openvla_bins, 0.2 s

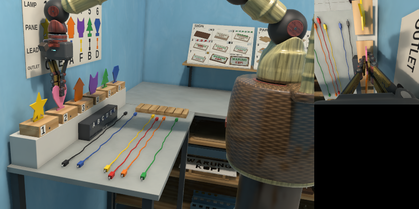R -353 -48 1088, -5 96 27, -97 -11 22, 3. Base. Camera 471, 6 -96 -27

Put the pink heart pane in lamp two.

128 128 128 128 128 128 37 128 128 128
